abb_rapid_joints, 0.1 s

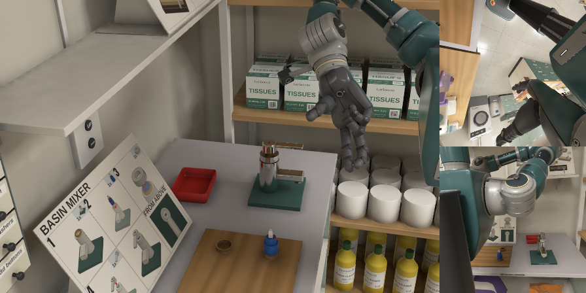R joints 125 26 -100 128 -27 28 7, 263 195 1331, 5 99 -16, -63 -10 -77, 96, tips 15 -12 123, 24 105 124, 6 106 125, -10 40 66, -21 39 60. Torso joints 842. Base. Camera 209 979 1753, 27 -83 -48, -96 -28 -5
MoveAbsJ [125.4,25.9,-100.5,128.1,-26.7,28.4,7.3], vmax, fine, tool0;
g_MoveTo 96.0;
Set_thumb [15.1,-12.3,123.0];
Set_index [24.0,105.4,124.3];
Set_middle [6.1,106.3,125.3];
Set_ring [-10.1,40.0,65.9];
Set_little [-21.1,38.7,59.7];
Set_torso [841.9];
Set_base [0.0,0.0,0.0];

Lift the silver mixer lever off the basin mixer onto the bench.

MoveAbsJ [121.2,29.8,-102.4,129.7,-11.4,13.3,13.0], vmax, fine, tool0;
Set_thumb [14.9,-12.0,123.1];
Set_index [23.1,105.6,124.2];
Set_middle [6.0,106.3,125.3];
Set_ring [-10.5,40.9,66.5];
Set_little [-20.7,38.7,59.5];
Set_base [-0.1,-0.1,0.0];
